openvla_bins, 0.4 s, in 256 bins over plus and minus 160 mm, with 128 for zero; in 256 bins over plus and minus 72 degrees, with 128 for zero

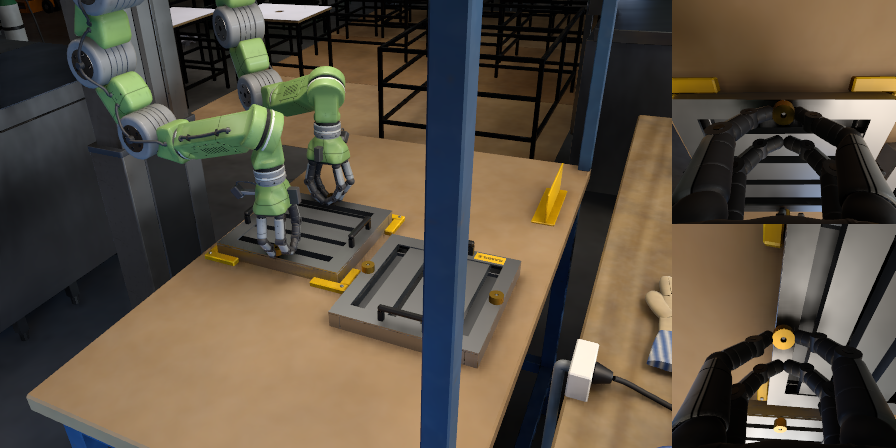R -105 47 1259, 12 87 47, 31 -49 82, 19, tips 18 -17 147, 18 18 146, -18 6 143, -18 -8 143. L -16 -61 1439, 2 90 44, 87 20 -45, 19, tips 18 17 147, 18 -18 146, -18 -7 143, -18 7 142. Base. Camera 709, -5 -87 -49

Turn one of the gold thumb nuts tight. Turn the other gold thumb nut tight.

119 132 122 133 208 173 9 128 128 128 128 128 128 128 128 128 128 128 128 122 123 137 133 207 173 8 128 128 128 128 129 127 128 129 128 128 127 128 128 128 128
